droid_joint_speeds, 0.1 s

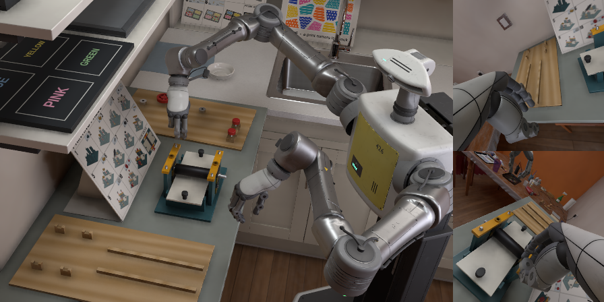R joints 97 87 -92 102 134 -57 -47, 600 -357 173, 0 -1 -100, 34 94 -1, 19, tips 16 34 133, 26 69 135, 6 70 135, -11 47 60. L joints 82 50 -63 140 62 -101 101, 526 58 183, 0 -1 -100, -100 2 0, 30, tips 15 -28 134, 25 -74 135, 7 -73 135, -11 -74 131. Torso joints 727. Base. Camera 1001 1096 1235, -29 -75 -60, -95 32 6

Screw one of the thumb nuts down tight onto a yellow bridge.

[-0.03, -0.79, 0.26, -0.81, 0.29, -0.76, -0.92, 0.96, 0.000, 0.000, 0.000, 0.000, 0.000, 0.000, 0.000, 0.000, 0.000, 0.000, 0.000, 0.000, 0.00, 0.00, 0.00, 0.01, 0.00, 0.00, 0.01, 0.72, 0.000, 0.000, 0.000, 0.000, 0.000, 0.000, 0.000, 0.000, 0.000, 0.000, 0.000, 0.000, 0.002, 0.000, 0.000, 0.00]
